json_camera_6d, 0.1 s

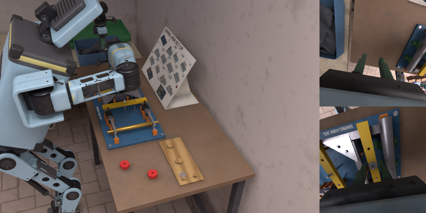R -221 -110 1721, -2 81 59, -33 -56 76, 36. L -325 -347 1892, -2 80 60, 33 57 -75, 36. Base. Camera 1036, 2 -80 -60
{"right": {"position": [-0.221, -0.110, 1.721], "rotation": [-0.945, 0.177, -0.274, -0.326, -0.559, 0.762], "gripper": 0.036}, "left": {"position": [-0.325, -0.347, 1.892], "rotation": [0.945, -0.177, 0.276, 0.328, 0.570, -0.754], "gripper": 0.036}, "base": [0.000, 0.000, 0.000]}

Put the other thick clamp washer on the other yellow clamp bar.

{"right": {"position": [-0.219, -0.133, 1.699], "rotation": [-0.948, 0.172, -0.268, -0.318, -0.560, 0.765], "gripper": 0.036}, "left": {"position": [-0.325, -0.347, 1.892], "rotation": [0.945, -0.178, 0.276, 0.328, 0.570, -0.754], "gripper": 0.036}, "base": [0.000, 0.000, 0.000]}
